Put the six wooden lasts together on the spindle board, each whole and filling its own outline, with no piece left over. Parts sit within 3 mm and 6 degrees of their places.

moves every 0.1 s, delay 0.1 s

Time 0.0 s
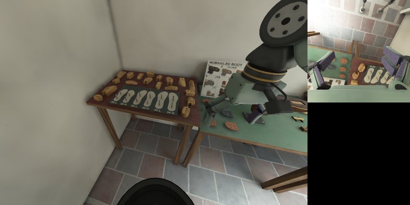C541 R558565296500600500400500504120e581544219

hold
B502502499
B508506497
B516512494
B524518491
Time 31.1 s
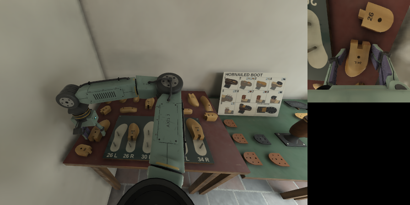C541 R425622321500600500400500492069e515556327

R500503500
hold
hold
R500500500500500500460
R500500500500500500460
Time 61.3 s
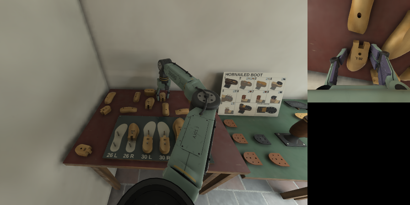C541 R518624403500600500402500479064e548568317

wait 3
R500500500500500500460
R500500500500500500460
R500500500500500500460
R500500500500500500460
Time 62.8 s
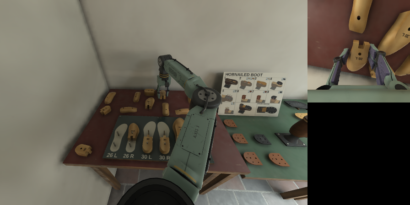C541 R518616402500600500402500479053e547565317

R471481463499501500500e516483485
R465485454499501500500e517485484
R461488450499502501500e515488485
R459491448e512489487
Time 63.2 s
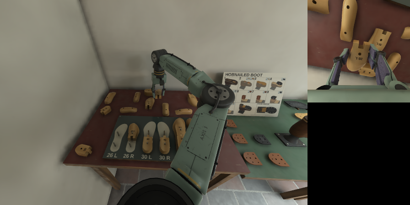C541 R507607389501600501402501481053e553558312

R459492447499502501500e508490490
R459493448e504490493
R458494447e500489495
R457495447499501500500e496489498
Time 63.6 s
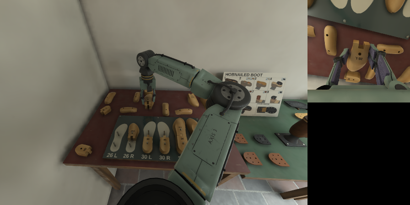C541 R490604367500600501401500483053e557553307

R458497447499502500500e494489500
R457498446499502501500e490489503
R458500446499502501500e487500510
R459502448e483507516
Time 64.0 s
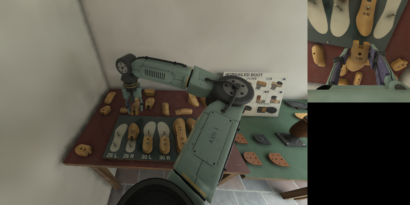C541 R473602345501600501401501485053e554548306

R462506452499501501500
R467509460499501501500
R477512472
R488514485499501500500
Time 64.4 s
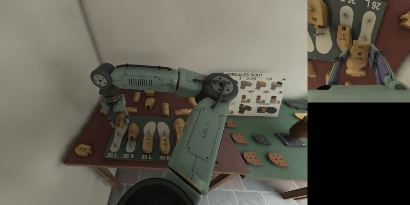C541 R458604326500600501401500487053e547549312

R496513495
R499508499
R500504500
hold
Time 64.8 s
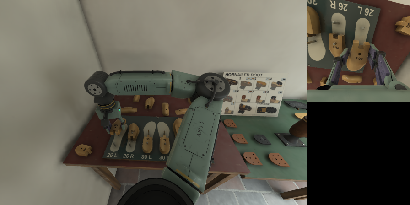C541 R455609322500600500401500488053e545551314

hold
hold
R500502500
R500503500
R500505500
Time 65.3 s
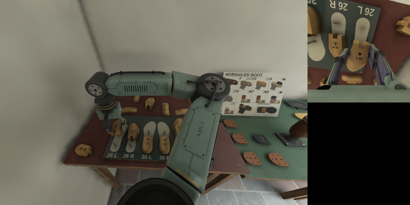C541 R455610322500600500401500488053e545551314

R500506500
R500509500
R500511500
R500514501e501504501
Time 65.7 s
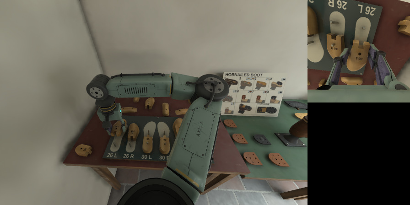C541 R455613322500600500401500488053e545552315

R500516501e501504501
R500514500501500500500e501504501
R500511500e501504501
R500507500e501503501
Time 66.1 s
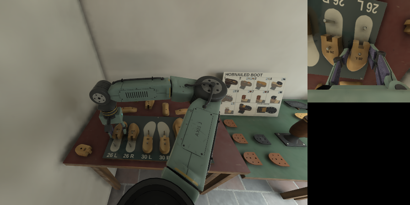C541 R455618322500600500401500488053e545554315

R500504501e500502501
Re501500500
hold
hold
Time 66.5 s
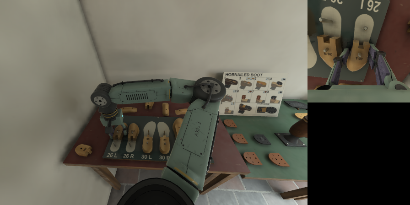C541 R455621322500600500401500488053e545555316

hold
R501500501500500500510
hold
R500500500
hold
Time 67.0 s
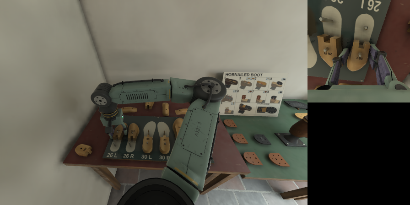C541 R455621322500600500401500488059e545555316

hold
hold
R500493500
R499485500500499500500
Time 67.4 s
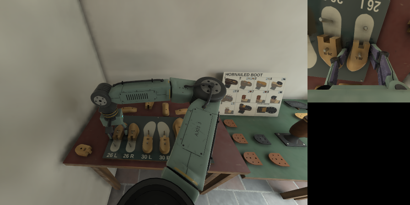C541 R455621322500600500401500488063e545555316

R494476497500494500500
R486471492500487500500
R474474486500475500500e475492510
R463480480500464500500e463496516
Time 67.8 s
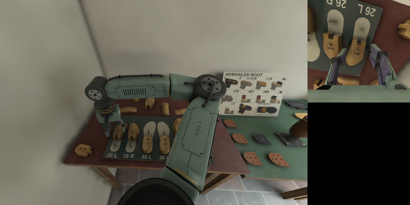C541 R452612321500600500402500479063e543552316

R458487477500458500500e456500518
R456491476500457500500
R455496475500456500500
R457500476500458500500
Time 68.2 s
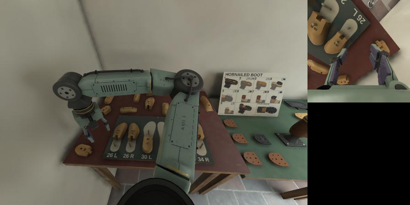C541 R434605311500600500434500424063e520553325

R462506479499463500500e456510510
R469511483499470500500
R480514489500480501500
R492514495500491501500
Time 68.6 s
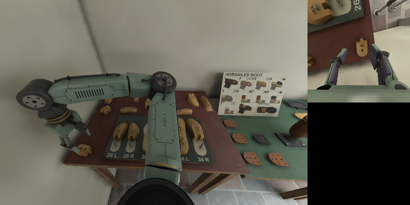C541 R420607303501600500475500403063e506556327

R498511499
R500506500
R500502500
hold
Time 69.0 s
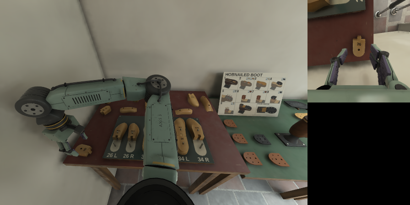C541 R418612302500600500483500401063e504559328

hold
R500506500500500500492
R500513500
R500521500
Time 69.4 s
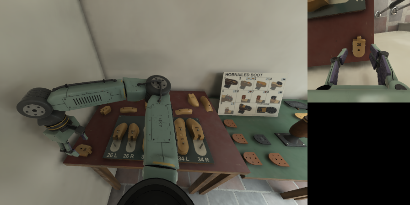C541 R418613302500600500483500401059e504559328

R500524500e500509502
R500521500e500506501
R500516500
R500508500
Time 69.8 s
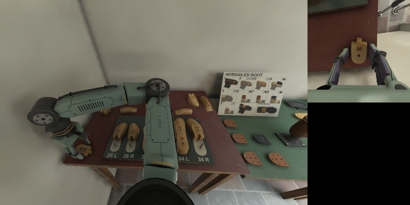C541 R418622302500600500483500401055e504563329

hold
hold
R500500500500499500460
R500500500500499500460
R500500500500500500460
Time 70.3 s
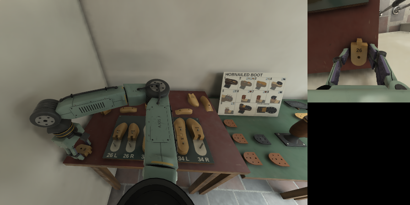C541 R418623302500600500484500401053e504564329

R500500500500500500460
R500500500500500500460
R500500500500500500490
R500499500500500500490
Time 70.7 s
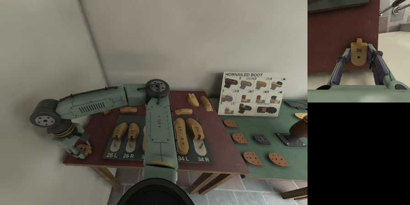C541 R418623302500600500483500401043e504564329

R500494500500500500490
R500486500
R501474500500499500500
R503466501500495500500
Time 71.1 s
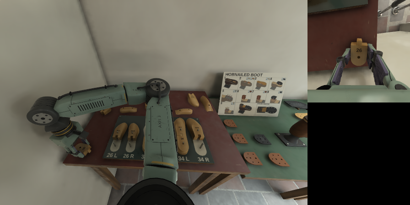C541 R418620302500600500484500401043e504563329

R512467503500484500500e511489497
R521474505500472500500e520496498
R528482505500463500500e525506499
R531486506500458500500e531503497
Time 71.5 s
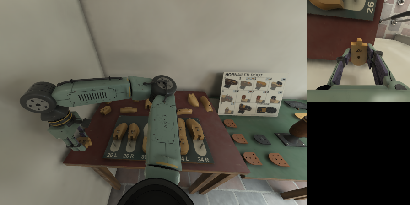C541 R424607303499600500512500401043e508559328

R531489506500456499500e532498495
R532491506501455499500e534493492
R532494506500455499500e534496491
R532496507500456500500e536492487
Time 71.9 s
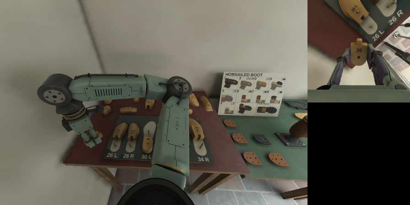C541 R437603305500600500568501427043e522559326

R532499506500456500500e534500488
R531502506500457500500e533501487
R526508505500464499500e526508491
R519512504500472499500e519513495
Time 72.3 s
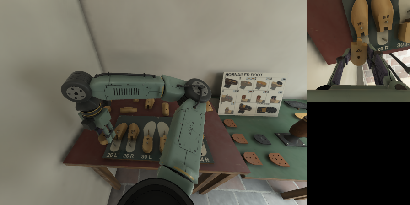C541 R451604308500600500599500485043e539560320

R510514502500484500500e510513498
R504513501500494500500e504510500
R501509500e500506501
R500505500e499504501
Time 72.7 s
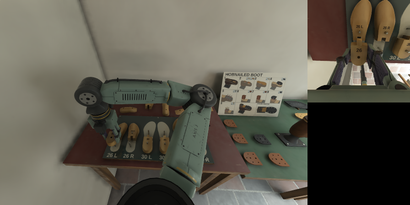C541 R454608309500600500600500499043e542564320

hold
R500501500
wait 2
R500501499
R499503498500499500500
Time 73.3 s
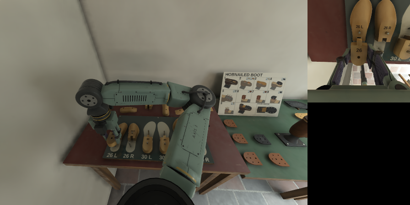C541 R454609309500600500600500499043e542565320

R499505499
R500506500
R500507500
R500506500
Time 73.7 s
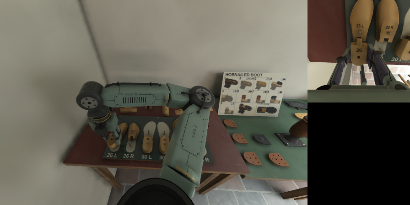C541 R454612308500600500600500500043e542566320

R500505500
hold
R500501500
hold
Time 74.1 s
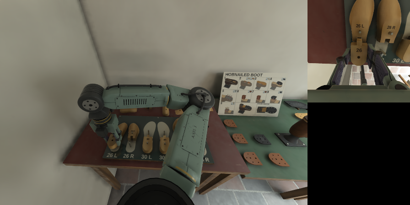C541 R454613308500600500600500500043e542567320

hold
R500501500500501500500
R500502500
R500502500500499500500
hold
R500501500500501500500
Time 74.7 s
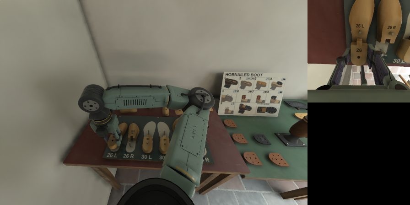C541 R454614308500600500600500500043e542568320

R500501500500504500500e500496499
R500502500e500497499
R500503500500500500500e502498499
R500507500500498500500e500503500
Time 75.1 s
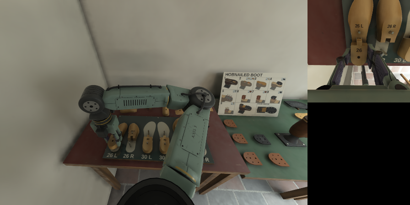C541 R454615308500600500600500497043e542567320

R500509500
R500511500
R500511500
R500508500
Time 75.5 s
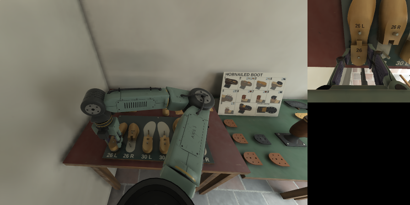C541 R454619308500600500600500498043e543569320

R500505500
hold
hold
hold
R500500500500500500510
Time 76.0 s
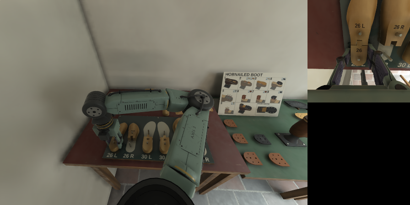C541 R454620308500600500600500498043e543570321

hold
hold
hold
hold
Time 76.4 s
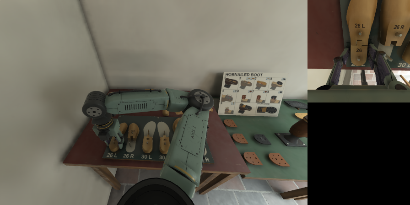C541 R454620308500600500600500498053e543570321

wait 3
R500493500
R499485501
R496476506500502500500
R492472515500504500500e492483501
